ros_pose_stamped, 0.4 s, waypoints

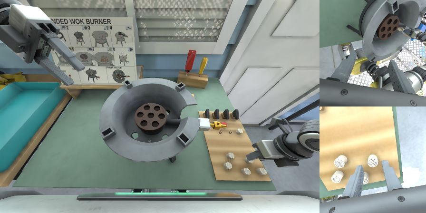R 212 -369 55, 0 0 -100, -2 -100 0, 36. L 349 225 333, -33 -59 -74, 0 -78 63, 62. Base. Head 0 52. Camera 115 0 497, 62 0 -79, 0 -100 0
right_pose: {position: {x: 0.2122, y: -0.3693, z: 0.0551}, orientation: {x: -1.000, y: 0.008, z: -0.002, w: 0.002}}
right_gripper: {position: 0.0358}
left_pose: {position: {x: 0.3493, y: 0.2251, z: 0.3335}, orientation: {x: 0.930, y: -0.055, z: -0.159, w: 0.327}}
left_gripper: {position: 0.0622}
base: {forward: 0.0000, left: 0.0000, turn_left: 0.000}
head: {pan: 0.000, tilt: 0.908}

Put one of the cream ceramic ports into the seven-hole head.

right_pose: {position: {x: 0.2121, y: -0.3689, z: 0.0264}, orientation: {x: -1.000, y: 0.008, z: -0.002, w: 0.002}}
left_pose: {position: {x: 0.3494, y: 0.2251, z: 0.3335}, orientation: {x: 0.930, y: -0.055, z: -0.159, w: 0.327}}
base: {forward: 0.0000, left: 0.0001, turn_left: 0.000}
head: {pan: 0.002, tilt: 0.906}
